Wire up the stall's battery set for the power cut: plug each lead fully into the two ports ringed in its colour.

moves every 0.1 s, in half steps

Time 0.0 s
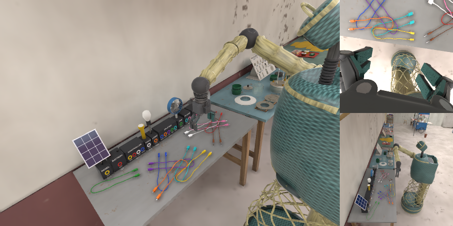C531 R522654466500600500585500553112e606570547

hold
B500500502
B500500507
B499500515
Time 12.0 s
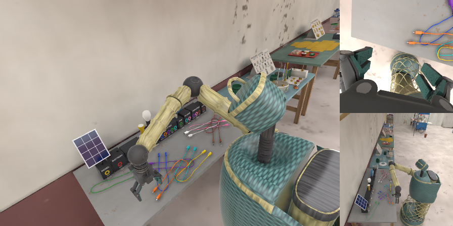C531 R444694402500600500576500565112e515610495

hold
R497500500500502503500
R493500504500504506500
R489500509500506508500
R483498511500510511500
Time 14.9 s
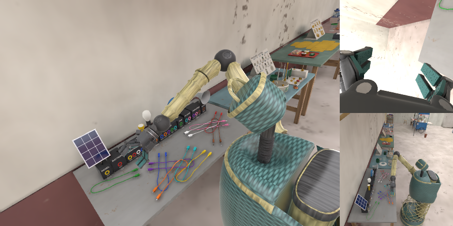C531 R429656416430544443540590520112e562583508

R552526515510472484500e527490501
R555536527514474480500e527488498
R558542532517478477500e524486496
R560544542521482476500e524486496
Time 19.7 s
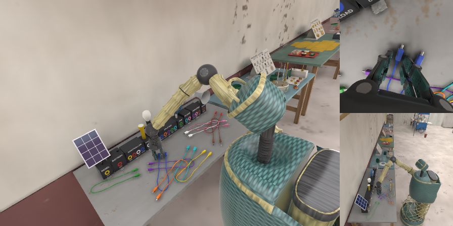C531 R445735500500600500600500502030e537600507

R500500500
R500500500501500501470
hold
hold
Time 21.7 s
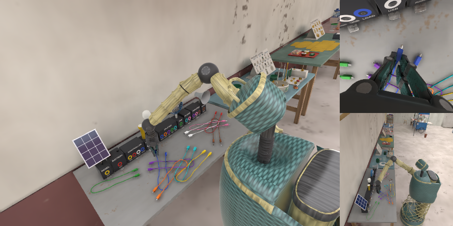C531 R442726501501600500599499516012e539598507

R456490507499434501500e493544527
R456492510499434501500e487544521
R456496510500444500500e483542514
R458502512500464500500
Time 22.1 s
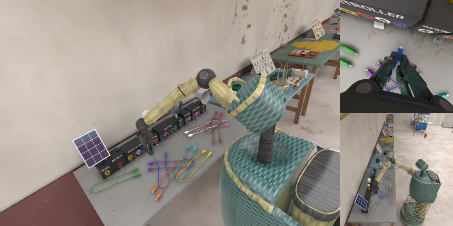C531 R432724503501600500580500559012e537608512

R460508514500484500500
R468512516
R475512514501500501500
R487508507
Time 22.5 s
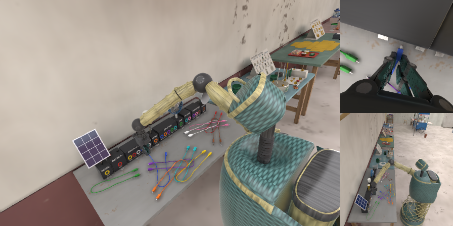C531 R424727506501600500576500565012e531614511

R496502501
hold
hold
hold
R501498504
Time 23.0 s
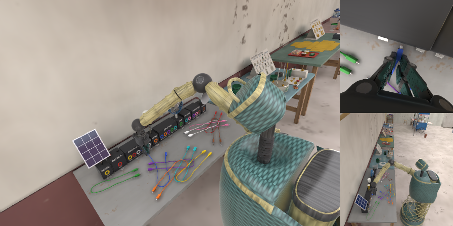C531 R424727506500600500576500565012e531614511

R501494507
R497496509
R493498507
R493500507
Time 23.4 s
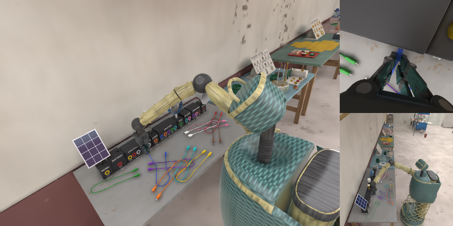C531 R423727508500600500576500565012e531614511

R493500507
R493498507
R492498509
R490498510e499508504
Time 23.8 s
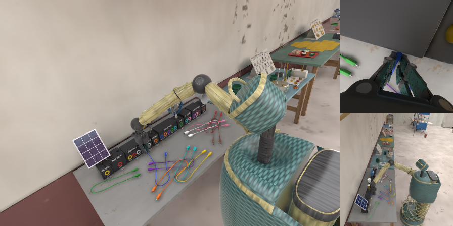C531 R423727509501600499576499565012e530615511

R489498511
R487500516
R486500517
R486500517
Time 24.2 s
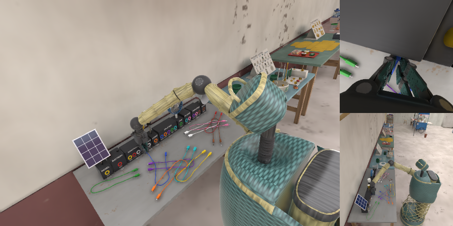C531 R422726510502600499576499565012e529617512

R483500517
R482500521
R499500501503500503500
hold
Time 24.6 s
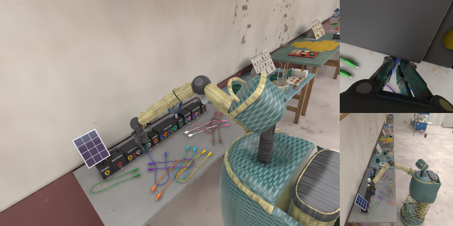C531 R422727510501600499576499565012e529617511

hold
hold
hold
hold
R501496499503500503500
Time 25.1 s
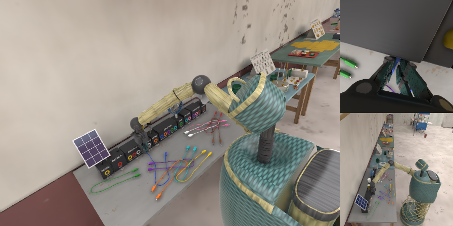C531 R422727510501600500576499565012e529616511

hold
R501496499
R500496500
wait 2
R500498500500500500500
hold
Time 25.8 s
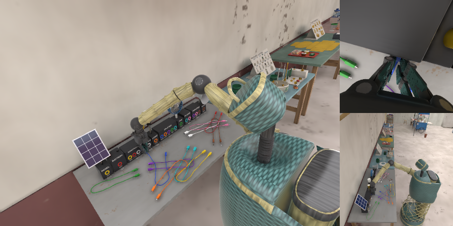C531 R422727510501600500576500565012e529616511

hold
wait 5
R500500500500500500512
hold
hold
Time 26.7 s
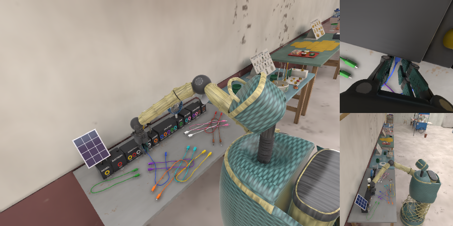C531 R422727510501600500576500565024e529616511

hold
R501496499
R504480493501500501500
R508468489501500501506
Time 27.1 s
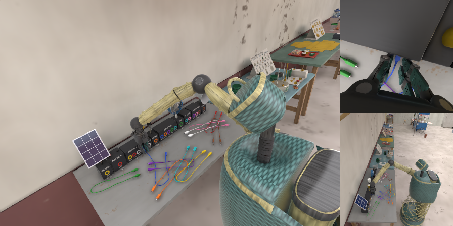C531 R422725510500600500576500565024e530615511

R514466483500494500500
R517476477500484500500
R521490467500466500500e521492510
R524498459499448499500e521502515
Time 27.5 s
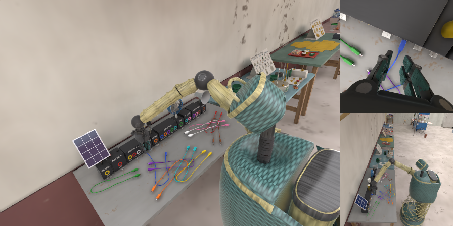C531 R425720506500600501570500572030e534610511

R525506460499438499500e518506515
R525510460499434499500e517510517
R525514457500434500500e516512518
R527514456500436500500e513512515
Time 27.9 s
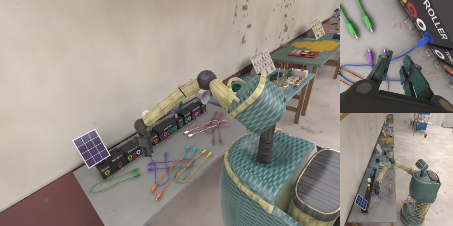C531 R432722495500600500523500597030e538612515

R525514460499452499500
R518512467499472499500
R510506482500488500500
R503500494
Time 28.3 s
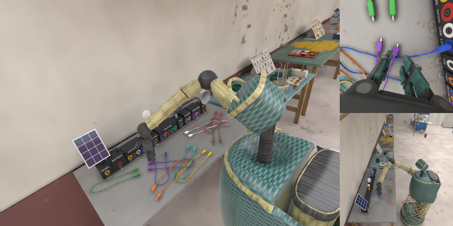C531 R436724489500600500498500600030e539612516

hold
hold
R501514496499500499500
R503528491
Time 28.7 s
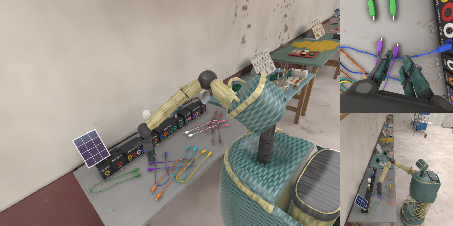C531 R436725488500600500498500600030e539613516

R503536491500498500500e490520504
R503534494
R501532499
R499526499
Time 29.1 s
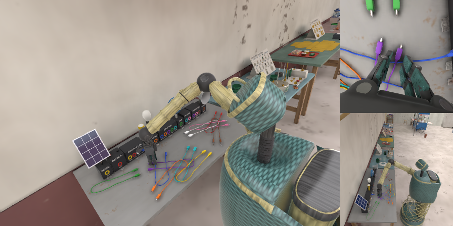C531 R436733487500600500497500600030e537617517

R499516499
hold
hold
R503500500500500500470
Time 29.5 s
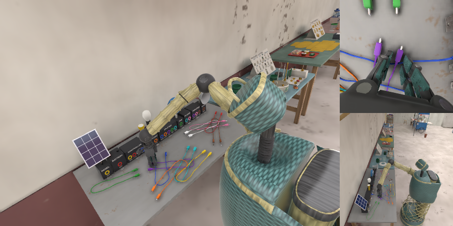C531 R436735487500600500497500600030e536617517

hold
R500500500
hold
hold
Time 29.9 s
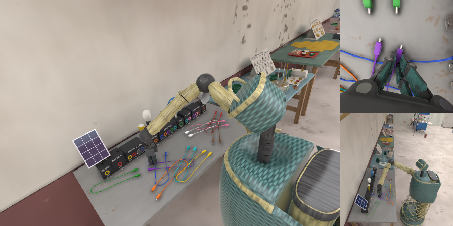C531 R436735487500600500497500600012e536617517

hold
R500488500
R499474499
R500464497e513488501
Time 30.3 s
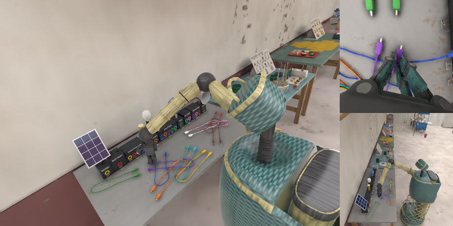C531 R436731487500600500497500600012e537616516

R501462499
R500474500
hold
hold
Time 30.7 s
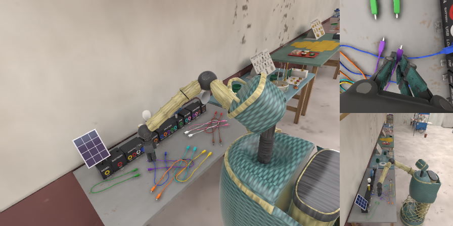C531 R436727487500600500497500600012e539614516

hold
R509482508500504500500
R520464517500508500500
R534442528500514500500
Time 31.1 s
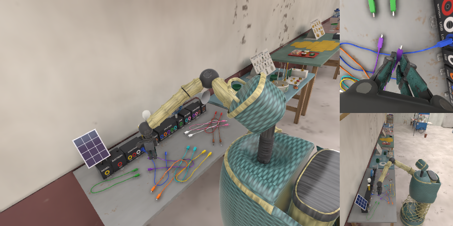C531 R439722490500600500501500600012e542611517

R545432537499520499500e565460514
R555434541499524499500e574464517
R562444548500528500500e576464514
R568458548500530500500e576468511
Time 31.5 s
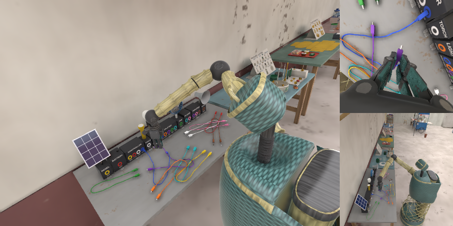C531 R452708500499600500521500598012e558602520

R570474549500532497500e574474511
R578490555500536497500e576482514
R587502563500540500500e584486515
R587516569500540500500e579496517
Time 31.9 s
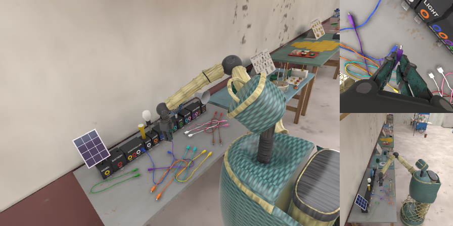C531 R470707513499600499547501588012e576598523

R578526572501538499500e568504517
R560536568501534499500e548512514
R540540565501530499500e527516513
R516544569501526499500
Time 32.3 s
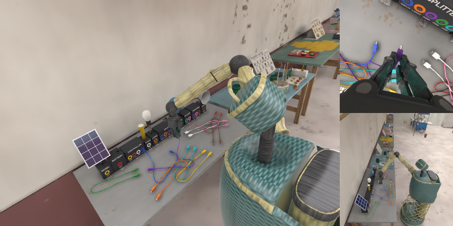C531 R481715528500600500568500573012e587600527

R496548575500522500500
R476548578500516500500e469540517
R465542572501512499500e459542516
R468530553503506500500
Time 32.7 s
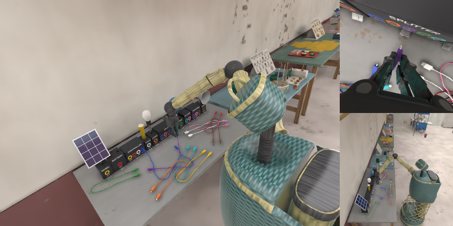C531 R477724543501600499576500565012e581609530

R478520534
R489508514501500501500
hold
hold
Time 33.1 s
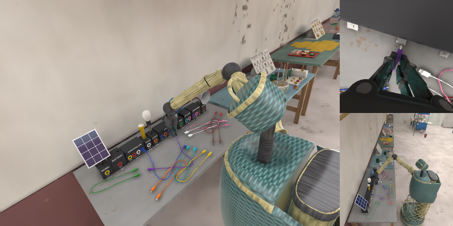C531 R474727548500600499576500564012e578611531

hold
hold
hold
R499498501
R497498506
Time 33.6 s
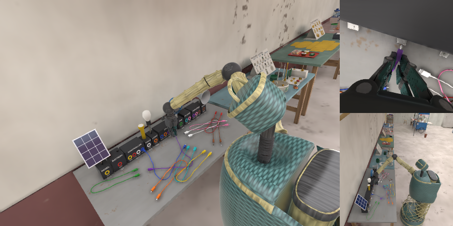C531 R474727548500600500576500565012e578611531

R494498509
R492498509
R492500509
R493500507
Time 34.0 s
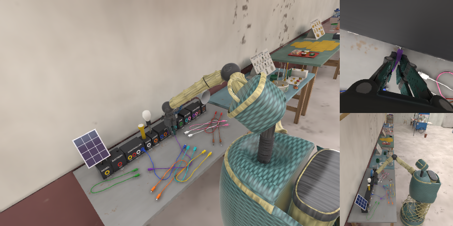C531 R472727550500600499576500565012e577612531

R496500507
R496500507
R493498507
R493498507
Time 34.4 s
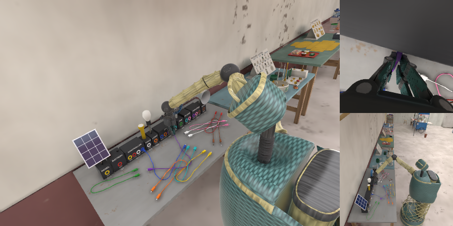C531 R471727551501600499576500565012e576613531

R492500509501500501500
R490500510
R489500511
R489498511e497508503
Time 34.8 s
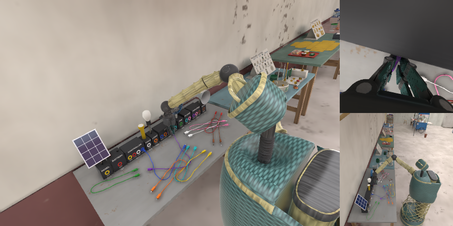C531 R471727552501600499576500565012e574613531

R487500513
R486500517
R483500520
R499502501501500501500
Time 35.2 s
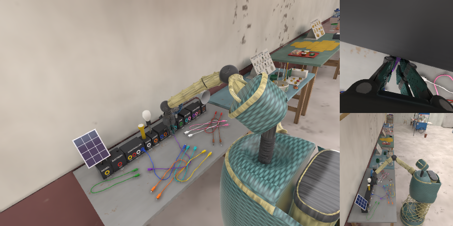C531 R470727552502600498576500565012e574615532

hold
hold
R497500500
R497500500501500501500
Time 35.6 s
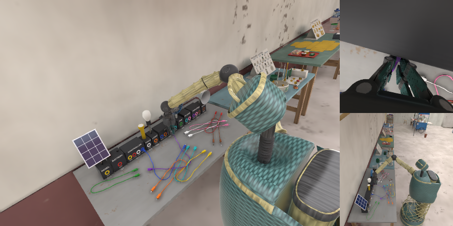C531 R470727552501600499576500565012e574614532

hold
R497498500501500501500
R499498499
hold
R497498500
hold
hold
R500500500500500500500
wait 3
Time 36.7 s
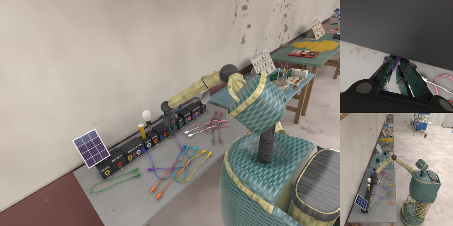C531 R470727552501600499576500565012e575613531

R499500499500500500512
hold
hold
hold
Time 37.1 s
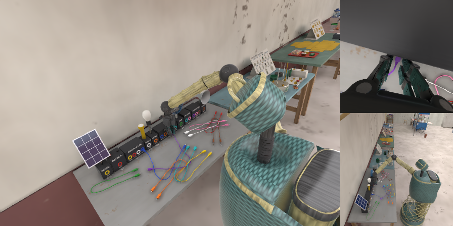C531 R470727552501600499576500565024e575613531

R501492499500500500506
R506476491501500501500
R510462482501504501500
R515460462500514500500
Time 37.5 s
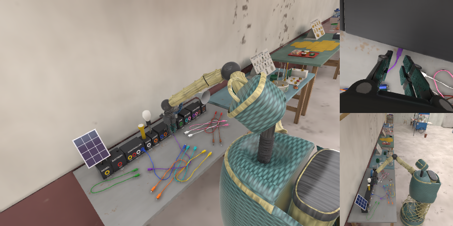C531 R472721549500600500578500563030e577610530

R515470442500528500500e515460482
R515486419500548500500e504452473
R515494405500564500500e490442465
R514498407500572500500e480440458
